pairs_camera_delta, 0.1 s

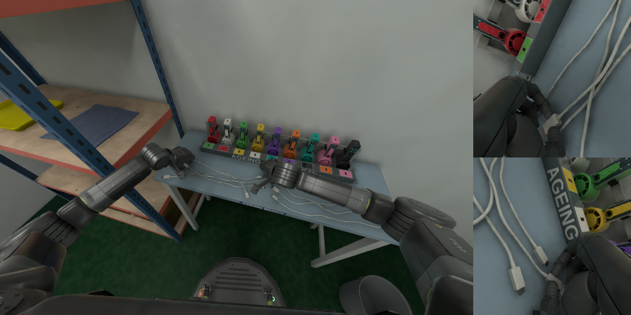R 141 91 688, 25 54 80, -40 -69 59, 0, tips 18 37 105, 18 57 108, 7 45 63, -11 43 56, -22 42 50. L -237 40 733, -22 50 84, -59 61 -53, 4, tips 18 -33 106, 19 -59 107, 6 -45 62, -10 -43 56, -22 -42 51. Base. Camera 580, 0 -65 -76

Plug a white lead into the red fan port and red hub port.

R: position x=+2 y=+1 z=+2 rotation rx=+3.0 ry=+4.7 rz=-6.0 thumb thumb_x=+2 thumb_y=+14 thumb_z=-7 index index_x=+4 index_y=-17 index_z=-12 middle middle_x=+0 middle_y=-1 middle_z=+1 ring ring_x=+0 ring_y=+0 ring_z=+0 little little_x=+0 little_y=+0 little_z=+0 | L: position x=-1 y=+1 z=+0 rotation rx=+4.5 ry=-4.9 rz=+4.2 grip=-4 thumb thumb_x=+1 thumb_y=-11 thumb_z=-5 index index_x=+2 index_y=+10 index_z=-5 middle middle_x=+0 middle_y=+1 middle_z=+0 ring ring_x=+0 ring_y=+0 ring_z=+0 little little_x=+1 little_y=+1 little_z=+0 | base forward=+0 left=+0 turn_left=+0.0
